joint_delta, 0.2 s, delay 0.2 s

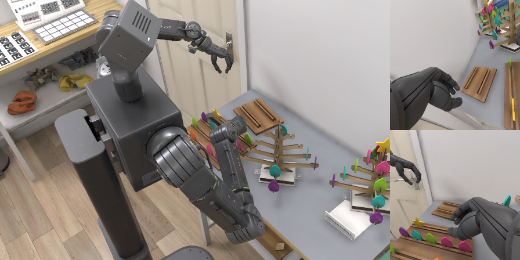R joints 21 17 -63 118 -2 -58 88, 399 122 131, 5 70 -71, 100 1 9, 14, tips 10 28 105, 18 54 106, 3 54 106, -10 61 102, -23 63 92. L joints 103 74 -125 91 -47 35 137, 517 358 182, -2 -21 -98, -82 57 -11, 14, tips 10 -28 104, 18 -55 105, 3 -54 105, -10 -61 102, -23 -63 92. Torso joints 844. Base. Camera -123 -820 1139, 27 68 -69, 87 -48 -13

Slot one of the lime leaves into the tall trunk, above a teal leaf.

R477447483426444531510501t500499500i500501500m500500500l500500500 L500500500500500500501500t500500500r500499500l500500500 B500500500
